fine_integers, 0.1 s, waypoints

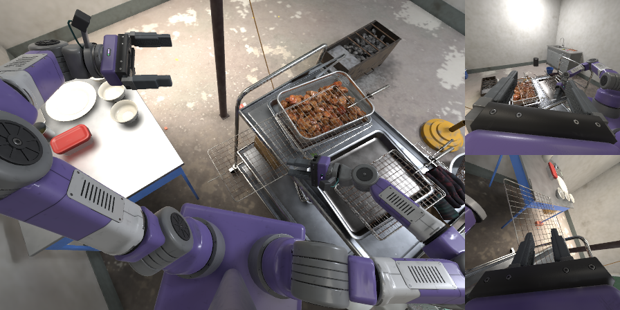R 342 -141 177, 17 87 -46, 53 31 79, 34. L 383 224 554, 27 -96 -7, -96 -26 -12, 94. Camera 28 11 927, 39 7 -92, 18 -98 0
34225,-14119,17730,-8512,-24188,-15427,3441,38332,22414,55365,14142,-12213,14494,9400

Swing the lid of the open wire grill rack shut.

32088,-14239,17081,-6699,-24380,-16653,3441,38347,22361,55436,14142,-12220,14502,9400
